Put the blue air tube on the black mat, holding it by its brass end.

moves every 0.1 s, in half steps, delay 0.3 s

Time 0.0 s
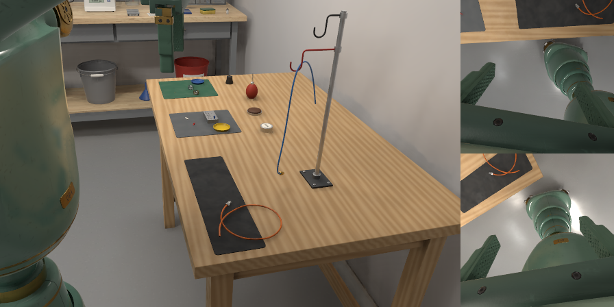C529 R484552419500600499497499400110e473503348 L474554499501600501498501400110e407488522

hold
B502497496
B505489485
R502500496 L502498496 B510478471
B515467458
R503500488 B518458447
B521450437
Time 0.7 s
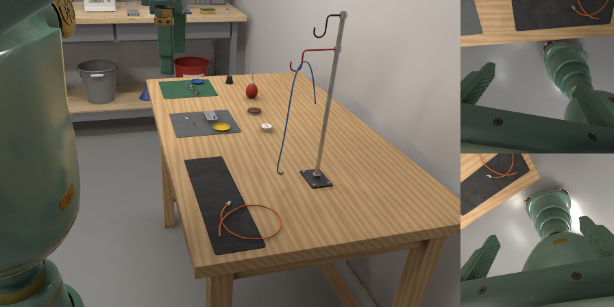C529 R486552411500600499493499400110e472503340 L480554492501600500493500400110e414488517

B523446430
B524443427
B524442426
B522445430
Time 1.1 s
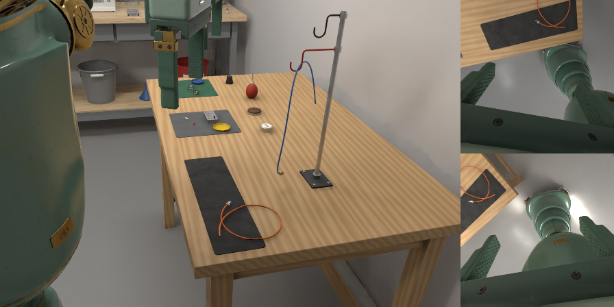C529 R493552373500600499475499403110e466503306 L501554453501600500475501403110e441488491

B521451437
B518458446
B515467457
B511477471
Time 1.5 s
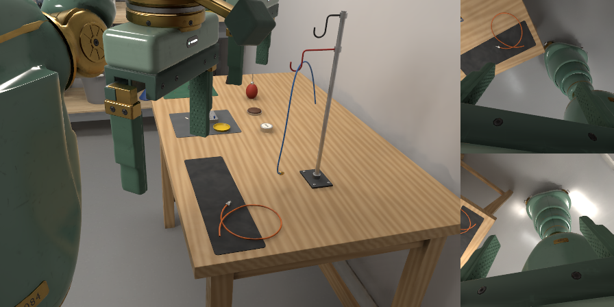C529 R491552328500600500455500411110e452503270 L517553405501600501456501410110e465488456

B505489486
hold
hold
hold
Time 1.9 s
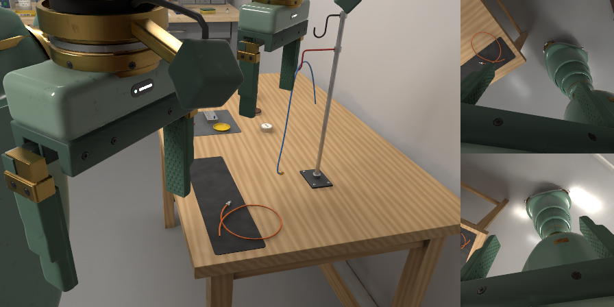C529 R488552309500600500447500415110e444503256 L520553384501600501448501415110e473488440

hold
hold
hold
hold
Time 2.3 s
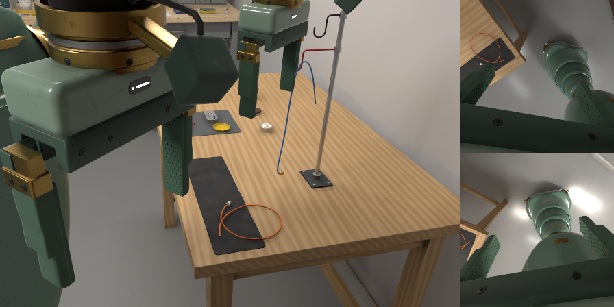C529 R488552311500600499447499415110e443503255 L520554385501600500447501415110e474488439

L503514518496498495497e501528532
L505532531493498490491e498560563
L507552551490496483500e483582579
L511564566488494477494e460588581
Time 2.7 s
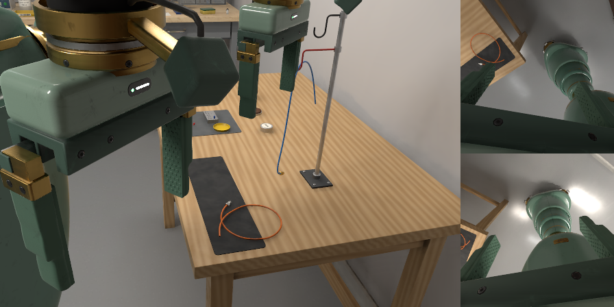C529 R488552310500600499447499415110e443503255 L520555386502600499448501415108e474490442

L511570571488494477500e441580569
L511570571488492477494
L513570572490490475500
L512568575491488477492
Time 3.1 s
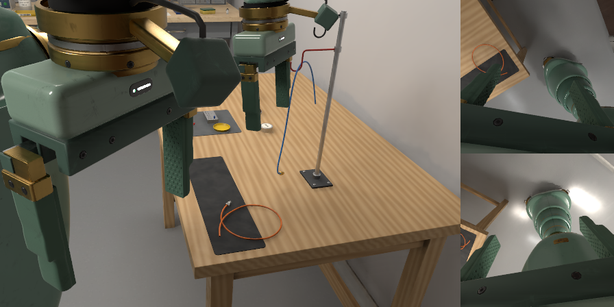C529 R488552311500600499447499415110e443503255 L523568399517598491452500412095e466508458

L510570576491486477500
L512570578491482477494e432542515
L512568578493478480500e442542512
L510564579494476482500e451540508
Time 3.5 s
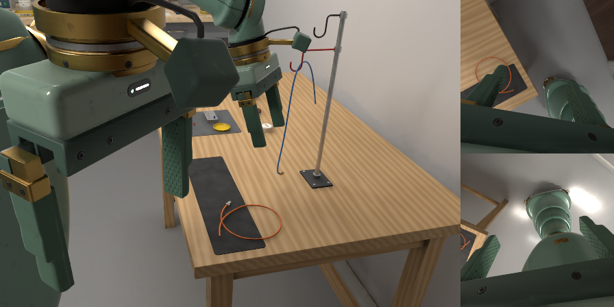C529 R488552310500600499447499415110e443503255 L526584415535592484459500409081e450519465

L510554572497470482500e462534505
L506544563499466486496e471530504
L504536554501464487500e478532504
L505530548503464488500e485538503
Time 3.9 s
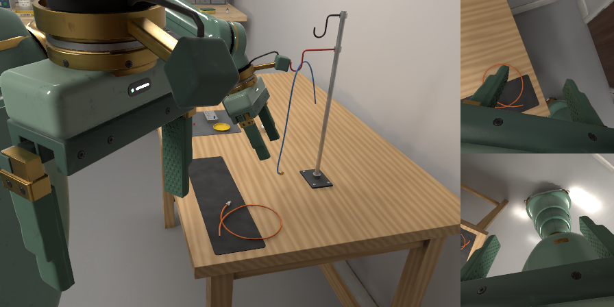C529 R488552310500600499447499415110e443503255 L529598431550586487476500403075e440528467

L504524544503464488500e485542503
L504520539502464489496e485544503
L502518538502464489500
L501518536505464489500
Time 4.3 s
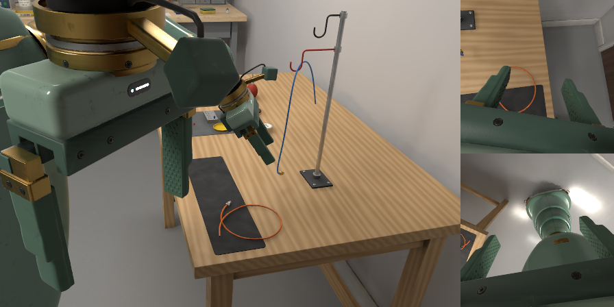C529 R488552310500600499447499415110e443503255 L530604440558581500499501400071e437533467

L500518534506464491500
L502518533506464491497
L502518533504464492500
L502520533504464492500e514546499
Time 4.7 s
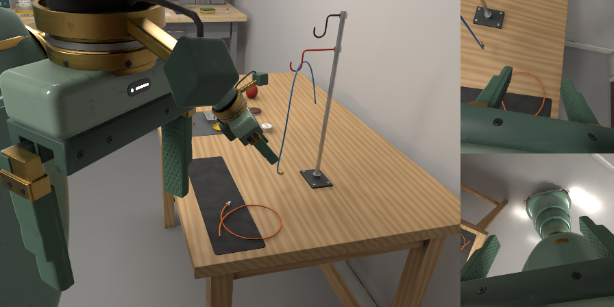C529 R488552310500600499447499415110e443503255 L530609449562576521529502404067e435545468

L500522534506464491500e514546499
L500522534505464489496e528524502
L500528537504464492500e532522499
L500534542504464492496
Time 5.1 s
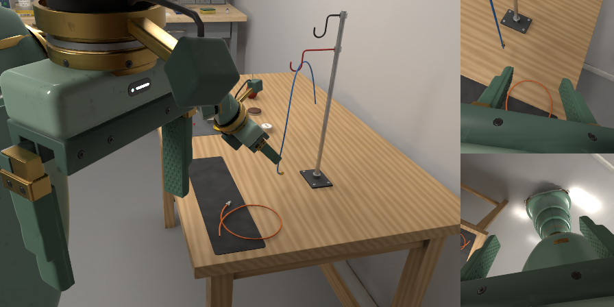C529 R488552310500600499447499415110e443502255 L531613455559571537551502414064e437552468

L503546552504466492500
L506560560504470495500
L512574558502482496500
L519580550
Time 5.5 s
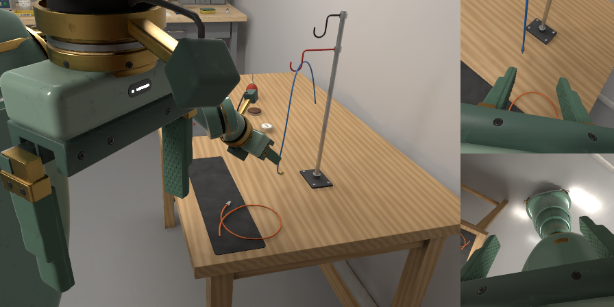C529 R488552310500600499447499415110e443503255 L531622466550566556574500433056e445561467

L518566539500498500500e530520493
L515544524e514524492
L508524511e505520494
L501508502
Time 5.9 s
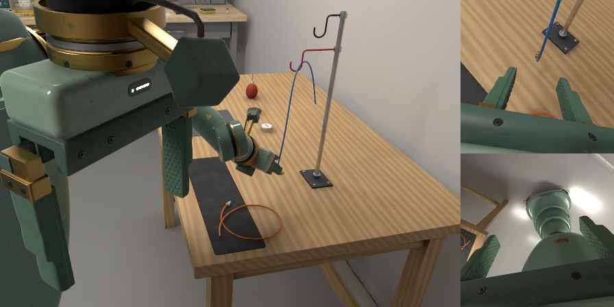C529 R488552310500600499447499415110e443503255 L534637476546564562580500440056e451564467

hold
hold
hold
hold
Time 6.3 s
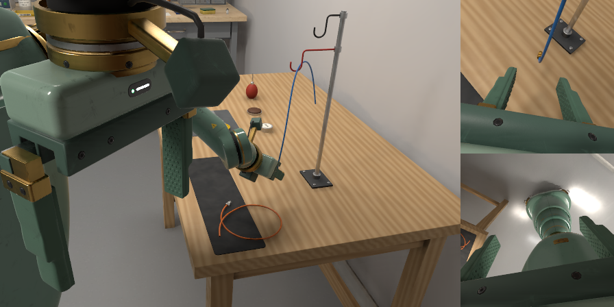C529 R488552310500600499447499415110e443503255 L536641478546564562580500440056e453568466

hold
L499498498
hold
L500498500
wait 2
L509504513502500499493e465566476
L520516525502500499482e467586467
L530532538e494574465
L537538548500502500495e509566464
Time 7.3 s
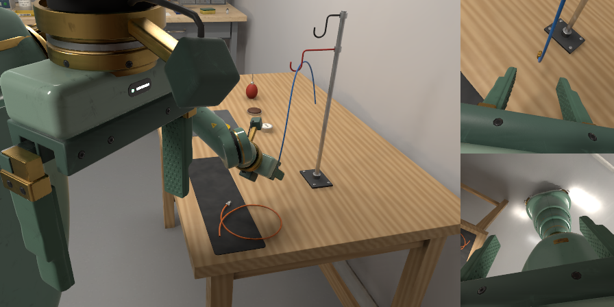C529 R488552310500600499447499415110e443503255 L537641479546564562580500440049e450573464

L532534541e514556468
L523522528e514536478
L511508515e508518487
Le502506496
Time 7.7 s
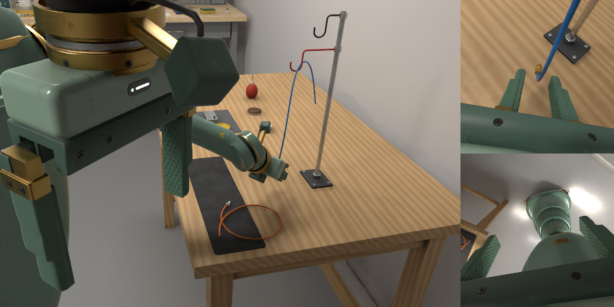C529 R488552310500600499447499415110e443503255 L544649487546565561580500440033e451587457

hold
L500500500500500500467
hold
hold
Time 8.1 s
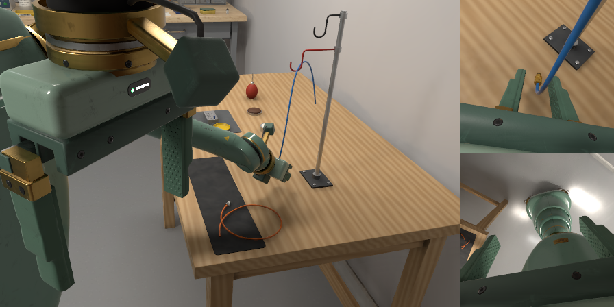C529 R488552310500600499447499415110e443503255 L545650489546564561580500440033e452589455

hold
hold
hold
hold
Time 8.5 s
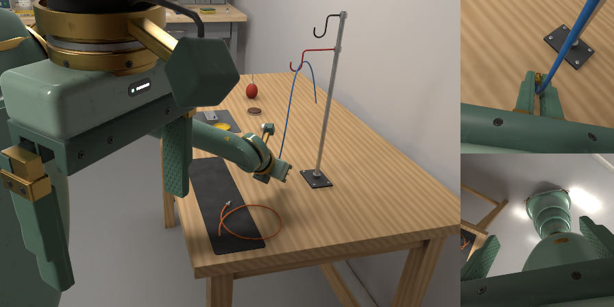C529 R488552310500600499447499415110e443503255 L545651489546565561580500440009e452590455

hold
L493480490
L486456481502498499500
L480432472502496499500e476476515
L477416468500494500500e483446532
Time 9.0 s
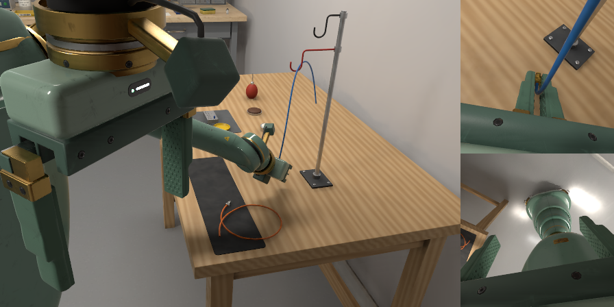C529 R488552310500600499447499415110e443503255 L545650489546565561580500440009e452590455

L479406468e491436536
L484402474501496502500e501436532
L490400483500494500500e501452522
L492396486500494500500e501470512
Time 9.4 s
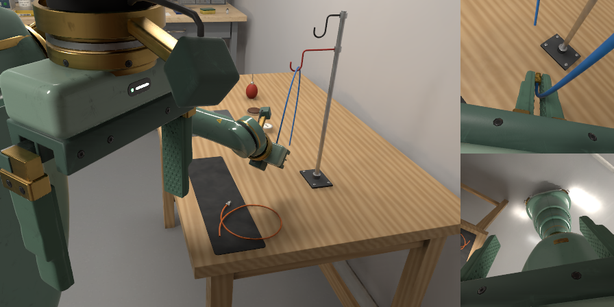C529 R488552310500600499447499415110e443503255 L540632482545564562581500442009e446580461

L493396490500494500500e499486506
L495394494500494500500e511486505
L498394497500492500500e518490504
L498394501503492500500e528486505
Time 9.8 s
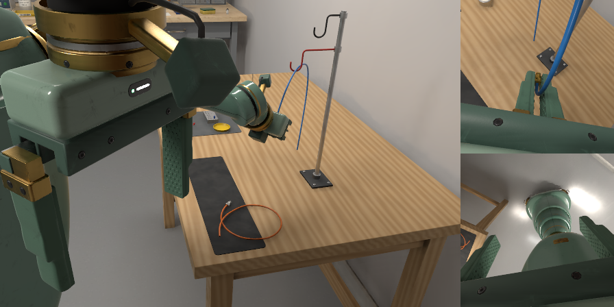C529 R488552310500600499447499415110e443503255 L538609479543564564583500445009e446572464

L501394509503492500500e532482507
L501394514500492500500e535476507
L500398520500490500500e541472505
L494402522500486500500e536472506
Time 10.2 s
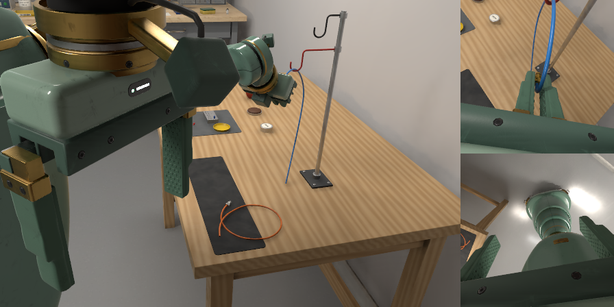C529 R488552310500600499447499415110e443503255 L538590479540564566585500448009e448570465

L469418522500482500500
L444440518498480501500e491464509
L431466503498480501500e461450514
L430488481500484500500e443434514
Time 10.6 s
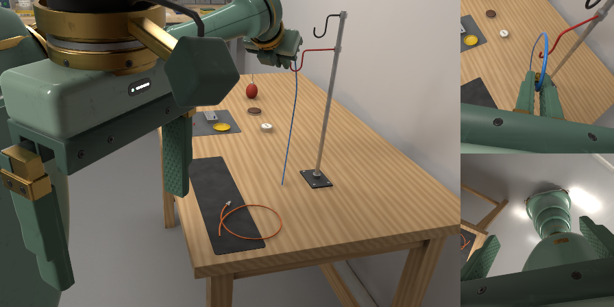C529 R488552310500600499447499415110e443503255 L535567484533565569590500457009e456564466

L435498461500486500500e443414509
L445502448500490500500e454404504
L457502447500494500500e470412497
L465502448498494501500e484418494
